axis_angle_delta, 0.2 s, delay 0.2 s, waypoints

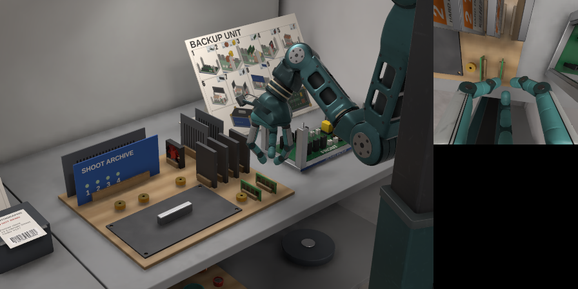R 359 163 93, 0 -1 -100, 9 -100 1, 20, tips 0 -18 152, 16 9 152, -16 9 152. Base. Camera -894 607 816, 86 -21 -46, -24 -97 -1

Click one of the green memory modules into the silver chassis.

position: -0.4 0.8 0.0; rotation: 0.30 0.11 0.95 1.6; gripper: 2.1; thumb: 0.0 0.0 0.0; index: 0.0 0.0 0.0; middle: -0.1 0.0 0.0
base: 0.0 0.0 -0.9
